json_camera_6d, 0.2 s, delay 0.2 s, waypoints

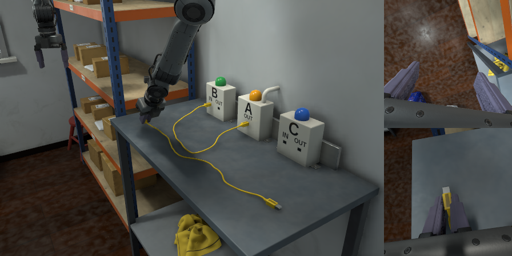R -180 -36 1268, -33 51 79, 83 -25 50, 14. L -585 -268 1401, 3 91 42, 100 -1 -4, 94. Base. Camera 1337, -3 -91 -42
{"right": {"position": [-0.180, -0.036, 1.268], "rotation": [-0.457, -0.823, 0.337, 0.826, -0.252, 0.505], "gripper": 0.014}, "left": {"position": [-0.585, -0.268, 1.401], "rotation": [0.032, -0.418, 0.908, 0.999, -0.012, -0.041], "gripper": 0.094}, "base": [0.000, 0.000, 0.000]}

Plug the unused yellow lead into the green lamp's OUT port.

{"right": {"position": [-0.120, -0.071, 1.262], "rotation": [-0.144, -0.884, 0.444, 0.987, -0.094, 0.132], "gripper": 0.000}, "left": {"position": [-0.585, -0.268, 1.401], "rotation": [0.032, -0.418, 0.908, 0.999, -0.012, -0.041], "gripper": 0.094}, "base": [0.000, 0.000, 0.000]}
